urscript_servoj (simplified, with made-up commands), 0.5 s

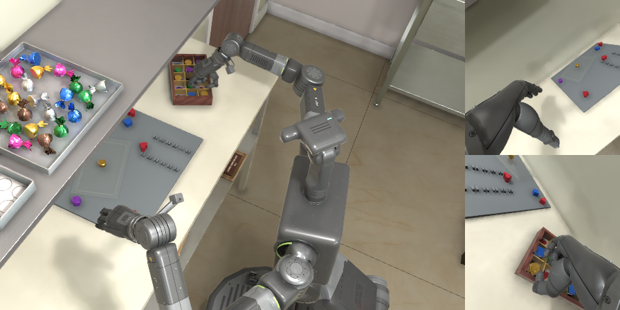R joints 86 82 -70 78 100 -70 -26, 486 -541 61, -9 -3 -99, 93 35 -10, 19, tips 17 23 107, 17 70 108, 7 43 74, -10 40 66, -21 39 60. L joints 98 58 -49 105 87 -88 30, 495 238 267, 6 -17 -98, -94 33 -11, 96, tips 15 12 123, 21 -106 124, 4 -106 125, -13 -107 122, -28 -104 102. Torso joints 208. Base. Camera 217 907 1495, 5 -63 -77, -96 -24 13
right: servoj([1.4939, 1.4229, -1.2175, 1.3651, 1.7427, -1.2163, -0.4529])
right: rq_move(206)
right: set_thumb([0.017, 0.023, 0.107])
right: set_index([0.017, 0.070, 0.108])
right: set_middle([0.007, 0.043, 0.074])
right: set_ring([-0.010, 0.040, 0.066])
right: set_little([-0.021, 0.039, 0.060])
left: servoj([1.7177, 1.0070, -0.8625, 1.8327, 1.5263, -1.5341, 0.5203])
left: rq_move(0)
left: set_thumb([0.015, 0.012, 0.123])
left: set_index([0.021, -0.106, 0.124])
left: set_middle([0.004, -0.106, 0.125])
left: set_ring([-0.013, -0.107, 0.122])
left: set_little([-0.028, -0.104, 0.102])
set_torso([0.208])
set_base([0.000, 0.000, 0.0000])

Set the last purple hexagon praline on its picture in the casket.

right: servoj([1.5139, 1.4671, -1.1665, 1.3891, 1.7964, -1.2038, -0.4682])
right: set_thumb([0.016, 0.023, 0.107])
right: set_index([0.016, 0.070, 0.108])
set_base([0.000, 0.000, 0.0002])
